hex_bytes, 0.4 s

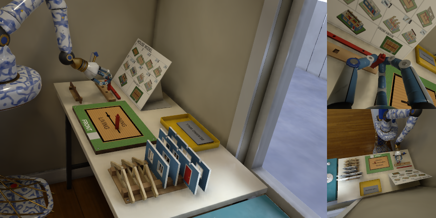R -207 662 1560, 76 52 39, 46 -1 -89, 8, tips 0 -18 147, 6 6 144, -7 6 144. Base. Camera 764, 6 46 89, 99 -13 0

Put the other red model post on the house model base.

785C7576480B7EA810FFF80080080080F7FC8017F17FC80D800800800
